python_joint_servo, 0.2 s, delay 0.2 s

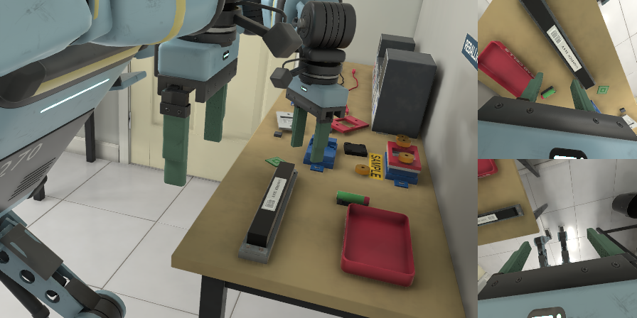R joints 154 36 -86 114 -61 99 -99, 412 -131 236, 0 0 -100, 0 -100 0, 110. L joints 141 41 -93 105 -78 93 -76, 509 186 130, 1 0 -100, -64 77 0, 55. Torso joints 267. Base. Camera 556 -571 446, -19 88 -42, 96 26 9
right.servo_j([2.683, 0.630, -1.500, 1.987, -1.057, 1.728, -1.728])
right.gripper.move(0.110)
left.servo_j([2.458, 0.719, -1.631, 1.839, -1.354, 1.630, -1.333])
left.gripper.move(0.055)
torso.move(0.267)
base.move(0.000, 0.000, 0.000)

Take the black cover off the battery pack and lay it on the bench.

left.servo_j([2.453, 0.716, -1.644, 1.894, -1.361, 1.606, -0.991])
